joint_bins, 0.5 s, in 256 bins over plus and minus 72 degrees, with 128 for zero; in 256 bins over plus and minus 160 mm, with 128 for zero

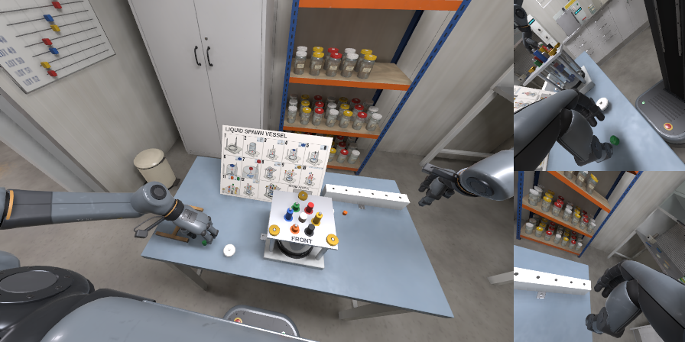R joints 110 104 -127 107 -112 46 -116, 520 -429 220, -1 0 -100, 87 -49 -1, 41, tips 17 18 123, 26 75 125, 6 75 124, -13 40 66. L joints 33 94 -80 114 -48 34 79, 333 243 64, 0 0 -100, -1 100 0, 40, tips 17 -18 123, 26 -75 125, 6 -75 125, -13 -40 67. Torso joints 719. Base. Head 10 48. Camera 128 14 672, 66 12 -74, 18 -98 0

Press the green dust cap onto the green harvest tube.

128 128 128 128 128 128 128 109 128 128 128 128 128 128 128 128 128 128 128 128 124 121 127 120 129 125 122 71 128 122 128 128 134 128 128 135 128 128 128 128 128 128 128 128 128 128
